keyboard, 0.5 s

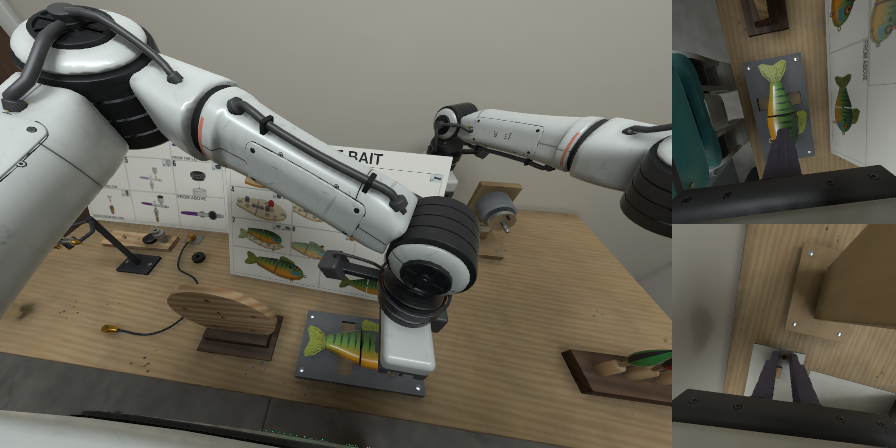R 230 432 440, 0 100 -1, -6 -1 -100, 21. L 77 398 111, 0 100 0, 16 0 99, 0. Base. Head 7 46. Camera 458, 0 72 69, 100 0 0

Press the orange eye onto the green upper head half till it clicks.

R> f5 x21
